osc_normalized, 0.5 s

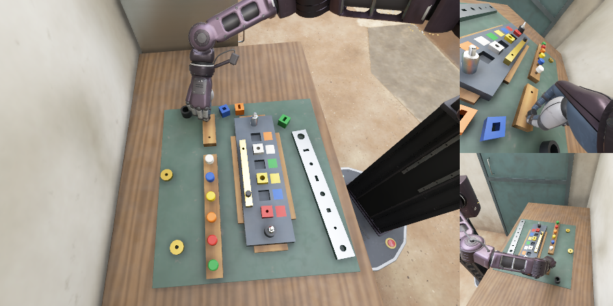R 536 -391 46, 0 0 -100, 58 82 0, 2, tips 13 29 105, 13 52 106, 5 36 62, -8 34 55, -18 33 49. Base. Camera 630 17 599, -16 -43 -89, -91 41 -3

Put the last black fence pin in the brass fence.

[-0.003, -0.003, 0.041, 0.000, 0.000, 0.000, 1.00, 0.006, 0.052, -0.022, 0.010, -0.051, -0.018, 0.001, 0.001, -0.027, 0.000, 0.000, -0.022, 0.003, 0.000, -0.018, 0.000, 0.000, 0.000]
